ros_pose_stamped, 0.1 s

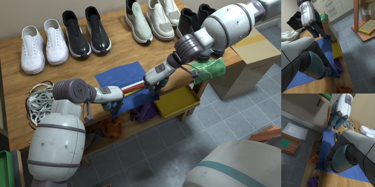R 546 -30 781, 2 4 -100, 41 91 4, 0, tips 18 49 154, 25 63 154, 9 56 79. L 575 157 780, 0 -5 -100, 1 100 -5, 0, tips 19 -52 152, 25 -66 155, 9 -56 79. Base. Camera 196 320 1495, 44 -35 -83, -60 -80 1
right_pose: {position: {x: 0.5458, y: -0.0299, z: 0.7814}, orientation: {x: 0.209, y: 0.978, z: 0.022, w: 0.004}}
right_gripper: {position: 0.0000}
right_thumb: {thumb_x: 0.0181, thumb_y: 0.0495, thumb_z: 0.1535}
right_index: {index_x: 0.0254, index_y: 0.0625, index_z: 0.1545}
right_middle: {middle_x: 0.0090, middle_y: 0.0561, middle_z: 0.0789}
left_pose: {position: {x: 0.5750, y: 0.1574, z: 0.7800}, orientation: {x: 0.003, y: 1.000, z: -0.027, w: 0.000}}
left_gripper: {position: 0.0000}
left_thumb: {thumb_x: 0.0191, thumb_y: -0.0523, thumb_z: 0.1524}
left_index: {index_x: 0.0248, index_y: -0.0661, index_z: 0.1553}
left_middle: {middle_x: 0.0087, middle_y: -0.0559, middle_z: 0.0789}
base: {forward: 0.0000, left: 0.0000, turn_left: 0.000}

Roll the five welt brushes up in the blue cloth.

right_pose: {position: {x: 0.5459, y: -0.0302, z: 0.7794}, orientation: {x: 0.209, y: 0.978, z: 0.022, w: 0.003}}
right_thumb: {thumb_x: 0.0225, thumb_y: 0.0602, thumb_z: 0.1504}
right_index: {index_x: 0.0268, index_y: 0.0536, index_z: 0.1514}
right_middle: {middle_x: 0.0090, middle_y: 0.0558, middle_z: 0.0791}
left_pose: {position: {x: 0.5747, y: 0.1577, z: 0.7772}, orientation: {x: 0.003, y: 1.000, z: -0.026, w: -0.001}}
left_thumb: {thumb_x: 0.0218, thumb_y: -0.0582, thumb_z: 0.1508}
left_index: {index_x: 0.0257, index_y: -0.0581, index_z: 0.1526}
left_middle: {middle_x: 0.0087, middle_y: -0.0559, middle_z: 0.0787}
